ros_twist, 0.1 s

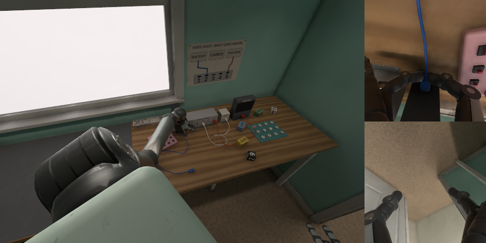R 465 -225 899, 35 -8 -93, 74 64 22, 85, tips 0 -52 145, 23 102 129, 0 50 147, -23 102 129. L 540 594 787, 20 20 -96, -91 40 -11, 5, tips 0 12 129, 23 -99 133, 0 -10 131, -23 -99 132. Base. Head 50 44. Camera 105 62 1554, 46 55 -70, 77 -64 0

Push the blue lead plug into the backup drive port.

right_twist: {linear: {x: 0.000, y: 0.000, z: 0.000}, angular: {x: 0.00, y: 0.00, z: 0.00}}
right_gripper: {position: 0.085}
right_thumb: {thumb_x: 0.000, thumb_y: 0.000, thumb_z: 0.000}
right_index: {index_x: 0.000, index_y: 0.000, index_z: 0.000}
right_middle: {middle_x: 0.000, middle_y: 0.000, middle_z: 0.000}
right_ring: {ring_x: 0.000, ring_y: 0.000, ring_z: 0.000}
left_twist: {linear: {x: 0.017, y: 0.011, z: 0.001}, angular: {x: 0.00, y: 0.00, z: 0.00}}
left_gripper: {position: 0.003}
left_thumb: {thumb_x: 0.000, thumb_y: 0.000, thumb_z: 0.000}
left_index: {index_x: 0.000, index_y: 0.000, index_z: 0.000}
left_middle: {middle_x: 0.000, middle_y: 0.000, middle_z: 0.000}
left_ring: {ring_x: 0.000, ring_y: 0.000, ring_z: 0.000}
cmd_vel: {linear: {x: 0.000, y: 0.000}, angular: {z: 0.00}}
head: {pan: 0.00, tilt: 0.00}
